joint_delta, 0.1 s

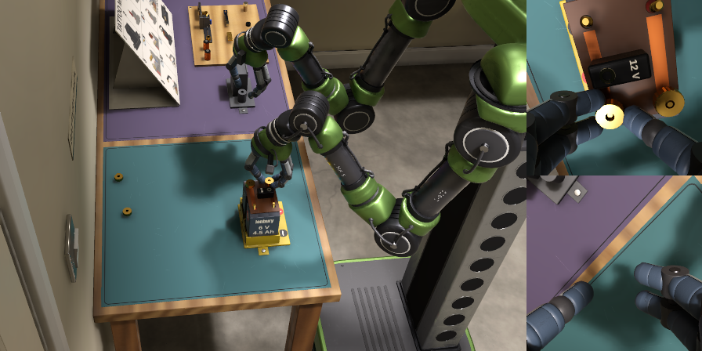R joints -2 11 138 -30 -112 -156, 462 -261 172, 4 -2 -100, -74 67 -4, 30, tips 0 -24 146, 12 23 147, -12 23 146. L joints -33 9 131 -10 -100 -170, 443 13 129, 0 0 -100, 96 -29 0, 13, tips 0 14 144, 12 -15 145, -12 -15 146. Torso joints 589. Base. Camera 677 1080 1365, -14 -65 -75, -99 14 6

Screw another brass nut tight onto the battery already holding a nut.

R500500500500500500501t500500500i500500500m500500500 L473509489388470613487t500497499i500503500m500504499 B500500500
